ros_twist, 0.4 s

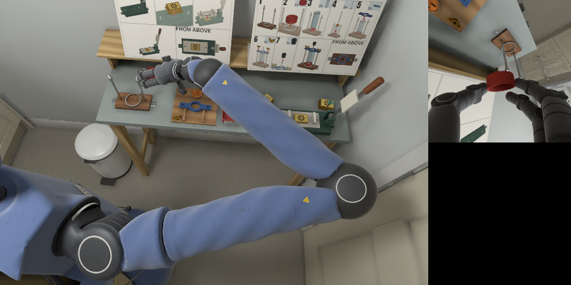R 622 -2 1054, 15 78 -61, -93 32 16, 42, tips 0 -34 176, 15 39 179, -15 24 176. Base. Camera 115 -495 1856, 40 19 -90, 44 -90 1

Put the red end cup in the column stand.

twist: {linear: {x: -0.048, y: 0.206, z: -0.001}, angular: {x: 0.02, y: -0.01, z: 0.24}}
gripper: {position: 0.028}
thumb: {thumb_x: 0.000, thumb_y: 0.000, thumb_z: 0.000}
index: {index_x: 0.000, index_y: 0.000, index_z: 0.000}
middle: {middle_x: 0.000, middle_y: 0.000, middle_z: 0.000}
cmd_vel: {linear: {x: 0.000, y: 0.000}, angular: {z: 0.000}}
